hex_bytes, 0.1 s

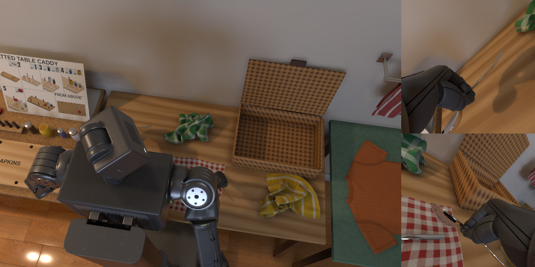R 78 1357 462, 8 99 14, 73 -15 66, 0, tips 10 40 103, 16 42 105, 3 44 105, -10 41 101, -26 43 93. L -323 1349 700, 2 99 12, -15 12 -98, 0, tips 13 -41 102, 17 -47 105, 4 -40 104, -10 -41 101, -23 -41 92. Base. Camera 1420, 1 89 45, 100 -1 0

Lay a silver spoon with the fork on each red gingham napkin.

8797CD7F97ED80E758FFF8008008008008008008008008008008008008008008007ED8937E98277F4800FFF800800800800800800800800800800800800800800800800800800
